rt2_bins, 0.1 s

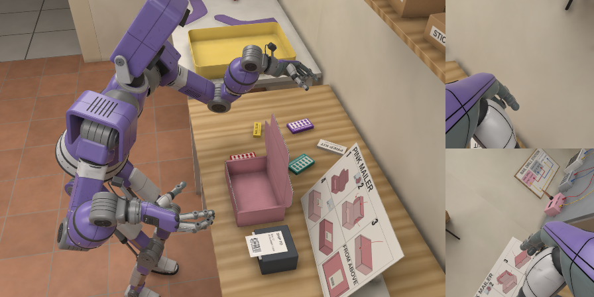R 402 -349 1156, 59 80 -10, 80 -59 -7, 96, tips 15 -12 123, 21 106 124, 4 106 125, -13 107 122. L 616 267 1138, 85 -35 -40, -30 -94 18, 50, tips 15 -2 125, 15 -91 126, 6 -44 74, -10 -40 66. Base. Camera 667 -1017 1985, -20 71 -68, 96 26 -1

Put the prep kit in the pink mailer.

0 128 128 128 128 128 128 0 128 128 128 128 128 128 128 128 128 128 128 128 131 135 111 134 133 126 124 128 128 128 128 127 127 128 128 128 128 128 128 128 128 128
